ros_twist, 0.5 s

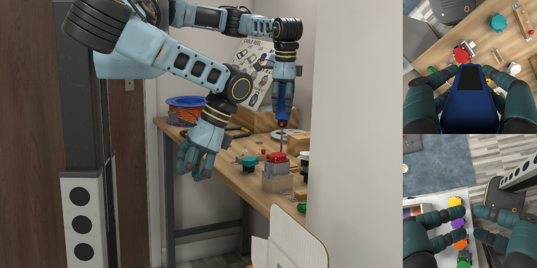R 202 -374 196, -43 -10 -90, -23 97 0, 9, tips 19 -13 109, 19 12 109, -19 13 109, -19 -13 109. L 446 91 247, -2 1 -100, 20 98 0, 32, tips 19 25 130, 19 -24 130, -19 -25 130, -19 26 131. Base. Camera 293 -1351 575, -6 96 -28, 100 6 -1

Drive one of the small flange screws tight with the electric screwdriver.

right_twist: {linear: {x: 0.000, y: 0.000, z: 0.000}, angular: {x: 0.00, y: 0.00, z: 0.00}}
right_gripper: {position: 0.009}
right_thumb: {thumb_x: 0.000, thumb_y: 0.000, thumb_z: 0.000}
right_index: {index_x: 0.000, index_y: 0.000, index_z: 0.000}
right_middle: {middle_x: 0.000, middle_y: 0.000, middle_z: 0.000}
right_ring: {ring_x: 0.000, ring_y: 0.000, ring_z: 0.000}
left_twist: {linear: {x: 0.002, y: 0.011, z: 0.000}, angular: {x: -0.05, y: 0.00, z: 0.01}}
left_gripper: {position: 0.017}
left_thumb: {thumb_x: 0.000, thumb_y: 0.000, thumb_z: 0.000}
left_index: {index_x: 0.000, index_y: 0.000, index_z: 0.000}
left_middle: {middle_x: 0.000, middle_y: 0.000, middle_z: 0.000}
left_ring: {ring_x: 0.000, ring_y: 0.000, ring_z: 0.000}
cmd_vel: {linear: {x: 0.000, y: 0.000}, angular: {z: 0.000}}
